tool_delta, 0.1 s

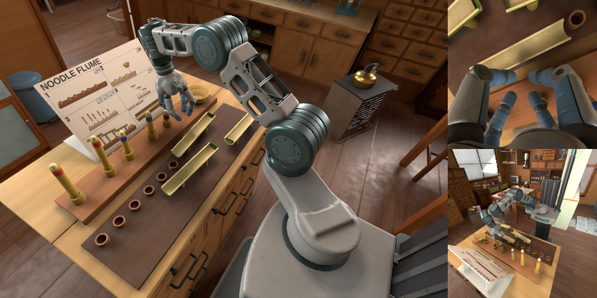R -121 566 683, 25 96 -9, -94 27 21, 36, tips 0 -27 157, 27 0 158, 0 27 157, -27 0 157. Base. Camera 694, 5 74 67, 100 -6 0

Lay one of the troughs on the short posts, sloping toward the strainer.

R502493506504501467501t500501500i500500500m500500500r500500500 B500500500
